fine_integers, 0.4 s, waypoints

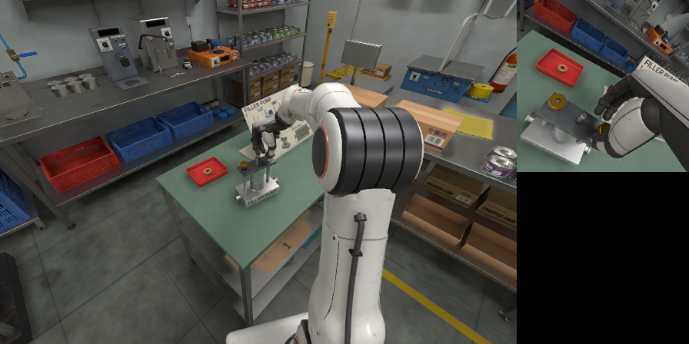R 711 -41 197, -1 0 -100, 94 33 0, 35, tips 20 36 177, 33 92 178, 9 92 178, -14 57 93, -30 56 84. Base. Head -13 42. Camera 23 137 743, 72 -16 -67, -22 -98 0
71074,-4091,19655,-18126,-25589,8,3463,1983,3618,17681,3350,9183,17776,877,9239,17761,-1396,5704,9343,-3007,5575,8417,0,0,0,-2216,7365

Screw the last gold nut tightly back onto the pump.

70706,-5712,19625,-16321,-26800,-72,2617,2171,4388,17604,3345,8844,17771,878,8842,17762,-1404,5676,9318,-3046,5584,8351,3,17,6,-2225,7365
